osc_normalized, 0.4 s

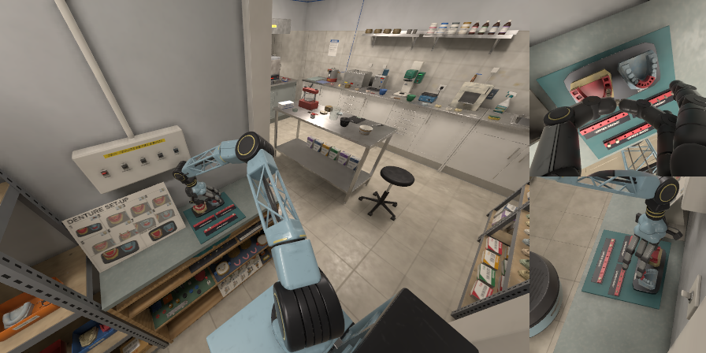R 850 35 80, 1 -20 -98, -34 -92 19, 3, tips 0 -14 158, 30 94 176, 0 12 160, -30 94 176. Camera 11 155 914, 63 -44 -64, -57 -82 0

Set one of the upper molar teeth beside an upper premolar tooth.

[0.127, 0.043, -0.040, -0.004, -0.012, 0.310, 1.00, 0.000, 0.000, 0.000, 0.000, 0.000, 0.000, 0.000, 0.000, 0.000, 0.000, 0.000, 0.000]
